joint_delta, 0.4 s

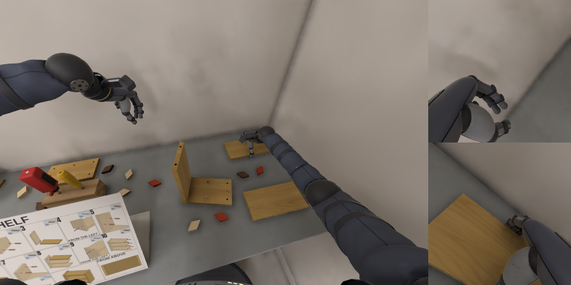R joints 46 17 -41 52 36 -50 5, 700 -187 11, -3 -1 -100, 97 25 -3, 96, tips 16 -12 121, 21 118 116, 4 119 116, -12 119 114, -27 110 98. L joints 116 62 -108 112 76 -64 48, 553 270 341, 0 0 -100, -100 9 0, 16, tips 15 -32 124, 24 -62 125, 6 -62 125, -10 -40 66, -22 -39 59. Torso joints 778. Base. Head 0 47. Camera 130 0 669, 68 0 -73, 0 -100 0

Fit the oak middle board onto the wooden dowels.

R511523491552511459526500t499523504i500486506m500495501r500498501l499504497 L501501500502500500500499t500500500i500500500m500499500r500500500l500500500 B500500500
